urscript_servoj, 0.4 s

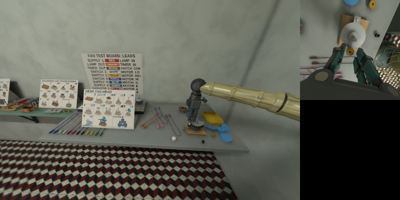R joints 113 54 75 105 103 91 147, 722 -286 129, 0 0 -100, -99 13 0, 33. Torso joints 479. Base. Camera 142 0 557, 89 1 -46, 1 -100 0
servoj([1.9698, 0.9490, 1.3135, 1.8324, 1.8063, 1.5817, 2.5575])
rq_move(181)
set_torso([0.479])
set_base([0.000, 0.000, 0.0000])

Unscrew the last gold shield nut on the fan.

servoj([1.9572, 0.9532, 1.3008, 1.8436, 1.7919, 1.5601, 2.5610])
set_base([0.000, 0.000, -0.0002])
